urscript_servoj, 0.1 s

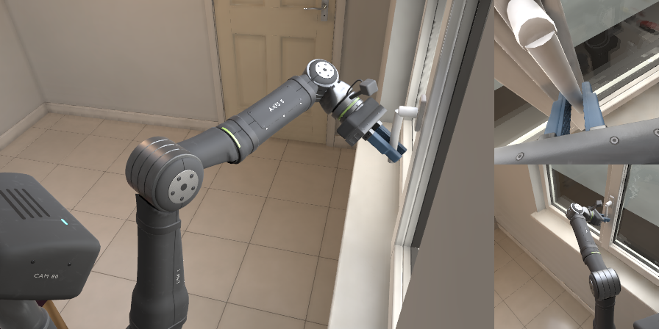R joints 29 20 64 -60 86 80, 401 -430 1324, -32 -81 -50, -93 36 2, 17. Camera -345 -362 1854, 74 26 -62, 29 -96 -6
servoj([0.5051, 0.3526, 1.1198, -1.0402, 1.5088, 1.3994])
rq_move(216)

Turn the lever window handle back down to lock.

servoj([0.4964, 0.3686, 1.0904, -1.0301, 1.5013, 1.3968])
rq_move(254)
